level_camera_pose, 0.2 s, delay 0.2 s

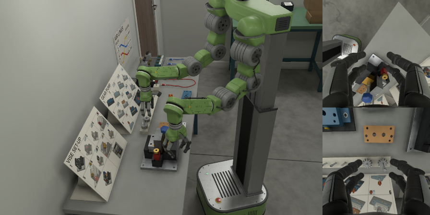R -156 1060 1427, 0 100 0, -16 0 -99, 64, tips 19 -40 147, 18 40 147, -18 40 147, -18 -40 147. L 2 981 995, 0 100 0, -90 0 -44, 48, tips 19 31 147, 18 -32 146, -18 -32 147, -18 32 146. Base. Camera 1196, -4 59 81, 100 7 0
R461765607500600500484500401064t500500500i500500500m500500500r500500500 L501745499500600500410500456048t500500500i500500500m500500500r500500500 B500500500

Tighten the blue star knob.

Rm500501500 L500745499500600500410500456047
